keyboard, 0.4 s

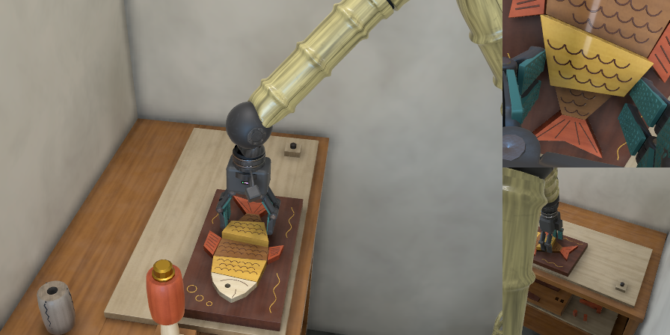R -2 832 973, 0 100 0, -98 0 18, 84. Base. Camera 906, 0 58 81, 100 0 0

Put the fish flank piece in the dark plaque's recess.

> f6 x8
